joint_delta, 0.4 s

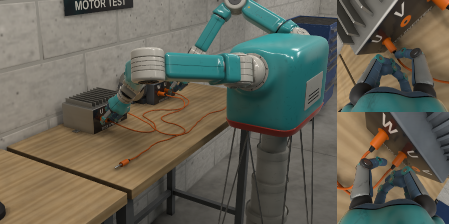R joints 124 24 -134 101 72 -31 -160, 534 -85 53, 53 4 -85, 7 -100 0, 36, tips 0 -25 122, -12 0 96, 0 24 123, 17 0 76. L joints 77 86 -91 120 -131 48 -15, 506 382 57, 61 2 -79, 5 -100 1, 31, tips 0 14 117, -12 0 96, 0 -30 123, 17 0 76. Torso joints 422. Base. Camera -494 1421 600, 54 -77 -34, -82 -58 1

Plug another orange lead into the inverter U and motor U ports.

R500500500499502500498495t500508500i493500487m500496501r500500503 L498491499494496500503502t500501504i494500488m500500500r500500503 B500500500
